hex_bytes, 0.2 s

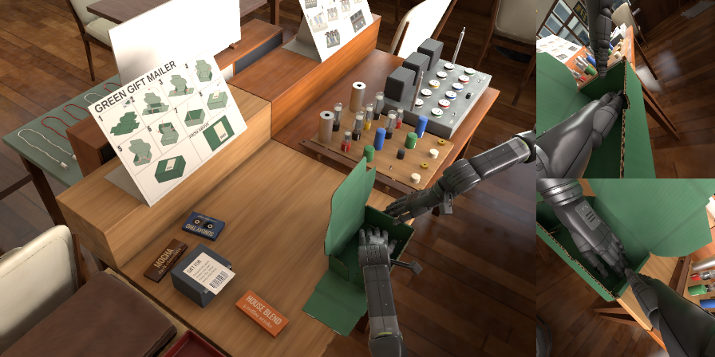R 442 1025 837, 23 97 -10, -87 25 44, 29, tips 56 104 75, 27 142 99, 4 154 102, -17 145 98, -40 123 86. L 309 1091 755, 3 99 10, -29 10 -95, 29, tips 55 -104 74, 27 -143 97, 4 -153 104, -17 -142 101, -40 -122 85. Base. Camera 1858, 0 70 71, 100 0 0

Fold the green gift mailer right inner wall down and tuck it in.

7F58238CF65F7F47E6B538008008008038047F08008008008008008008008008008067FF81E800800800A8980080080080080080080080080080080080080080180E800800800
